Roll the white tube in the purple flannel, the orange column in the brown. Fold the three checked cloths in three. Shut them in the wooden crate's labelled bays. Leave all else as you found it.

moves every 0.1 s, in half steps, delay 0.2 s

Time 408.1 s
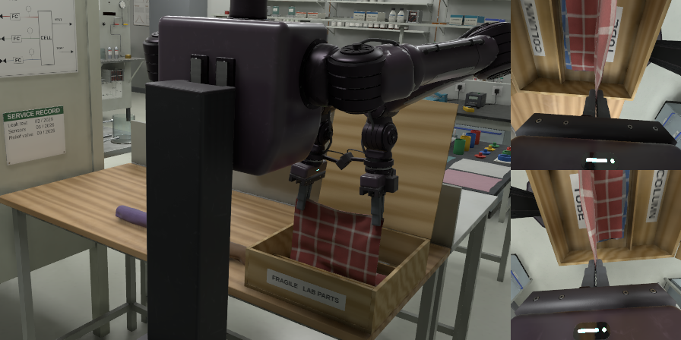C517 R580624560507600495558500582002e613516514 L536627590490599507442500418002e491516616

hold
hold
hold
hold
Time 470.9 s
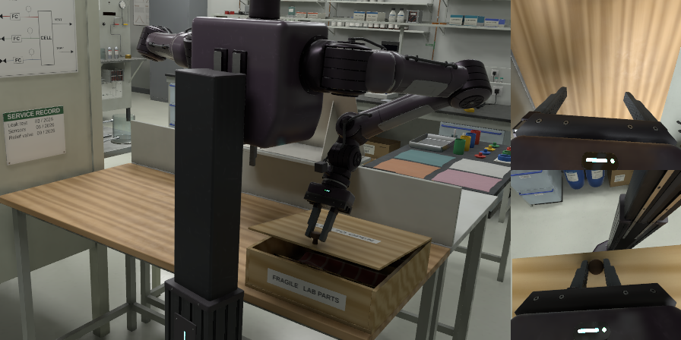C517 R542635555468584456419499558028e620537557 L493625673500600500430500429108e424529674

R497528488502500498500e495538488
R497522488502500498500e495530490
R497516488e497522490
R497510490e499518490
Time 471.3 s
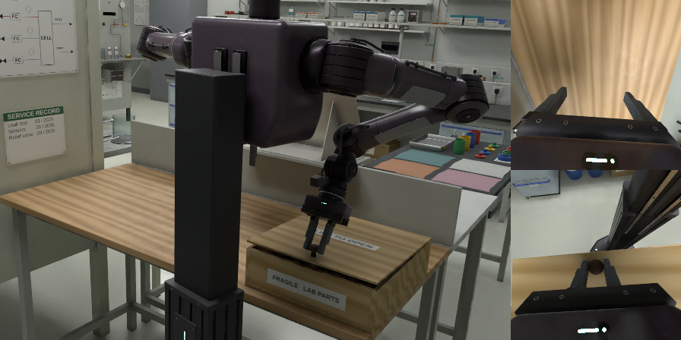C517 R541642555470586459419500558028e619545555 L493625673500600500430500429108e424529674

R499504490e498512494
R499500490500498500500
hold
hold
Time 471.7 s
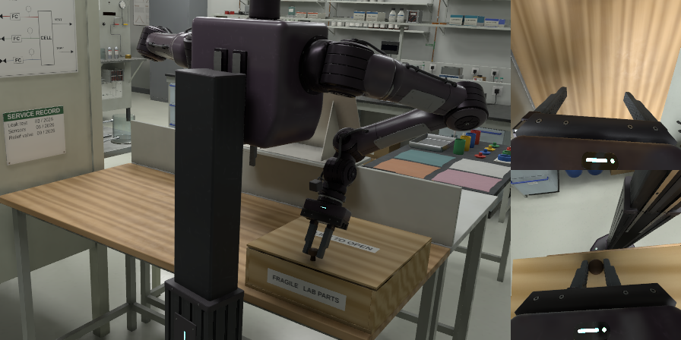C517 R541644554471587460419500558028e619549553 L493625673500600500430500429108e424529674

R499498490498500500512
hold
hold
hold
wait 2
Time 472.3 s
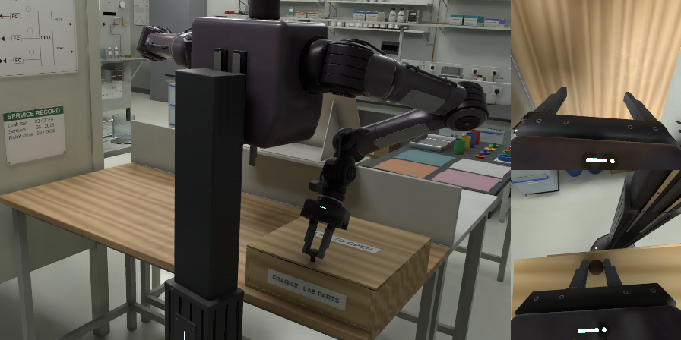C517 R541644554471587460419500558038e619549553 L493625673500600500430500429108e424529674

R500500500500500500515
hold
hold
hold
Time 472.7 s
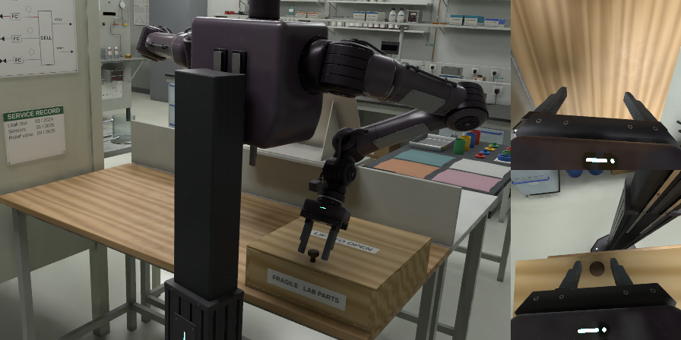C517 R541644554471587460419500558055e619549553 L493625673500600500430500429108e424529674

R500500496500500500505
hold
hold
R500496498
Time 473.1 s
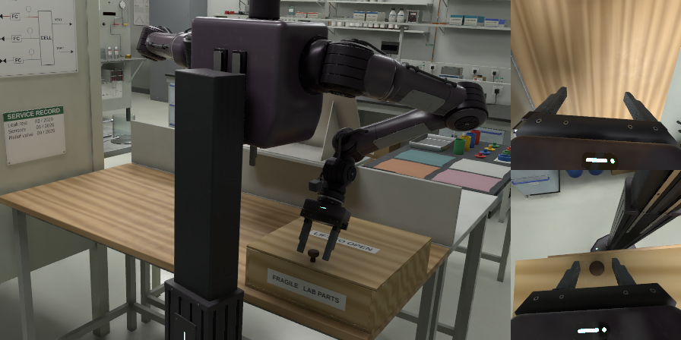C517 R541644554471587459419500558060e619549553 L493625673500600500430500429108e424529674

R502492500500500500507
R504486504
R506480506500500500506
R509472509
R511468513500500500509
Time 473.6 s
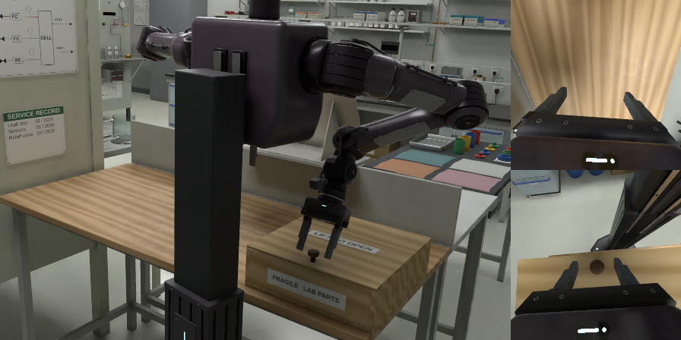C517 R542642554471587459419500558067e619548553 L493625673500600500430500429108e424529674

R513460517
R516452521502500500510
R518444521
R520442524500500500509
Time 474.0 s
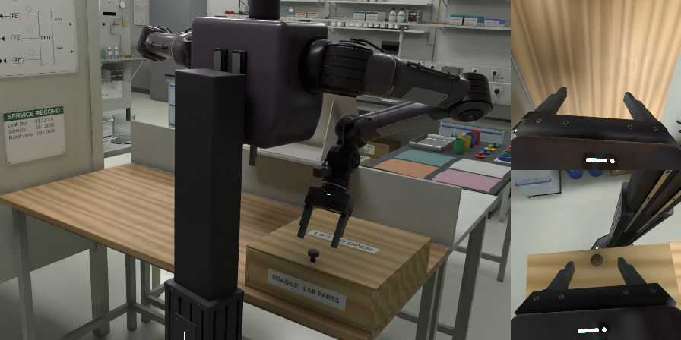C517 R544635558471587459419500558082e621543553 L493625673500600500430500429108e424529674

R520440526
R518440525498500500507e502446504
R516446521e500446504
R515456517e498450502
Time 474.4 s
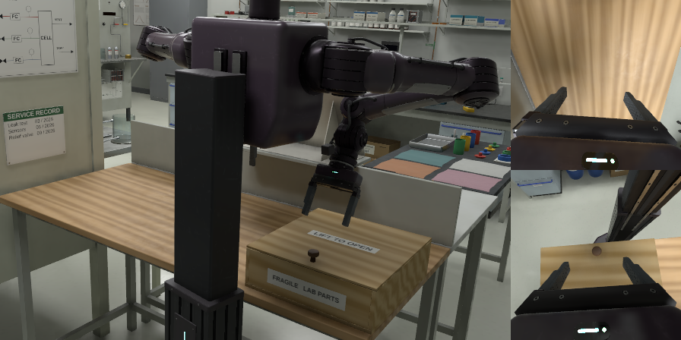C517 R548622564471587460419500558101e622533551 L493625673500600500430500429108e424529674

R509470511e500464500
R506482506
hold
hold
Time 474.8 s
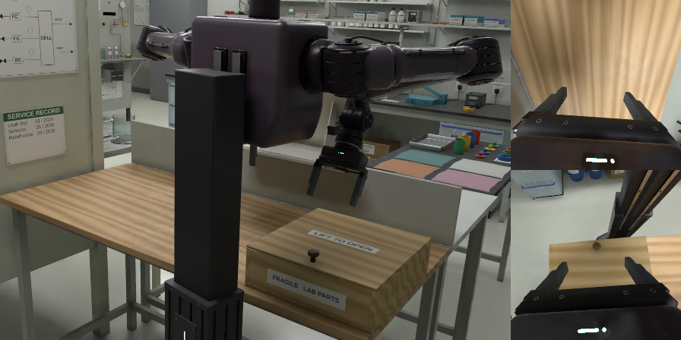C517 R552612568471587459419500558108e622523551 L493625673500600500430500429108e425529674

R500500496
hold
hold
hold
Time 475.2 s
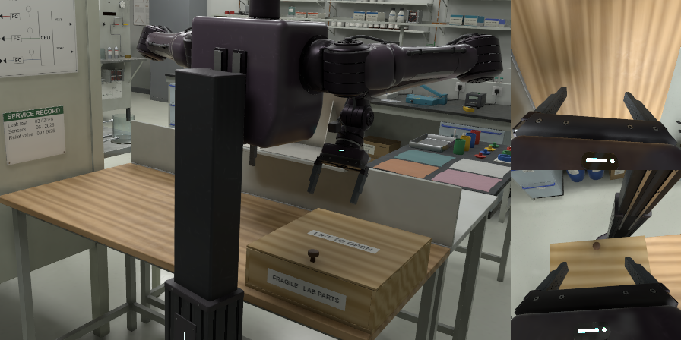C517 R552611569471587459419500558108e622522551 L493625673500600500430500429108e425529674

hold
hold
hold
hold
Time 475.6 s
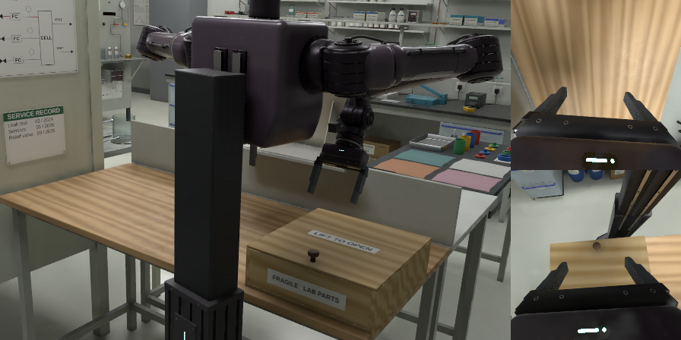C517 R552611569471587459419500558108e622522551 L493625673500600500430500429108e425529674

hold
hold
hold
hold
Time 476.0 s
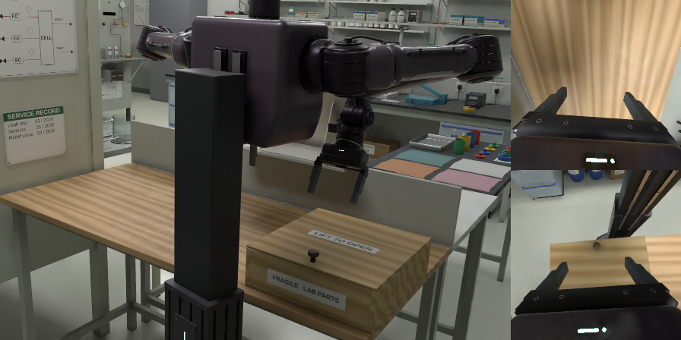C517 R552611569471587459419500558108e622522551 L493625673500600500430500429108e425529674

done
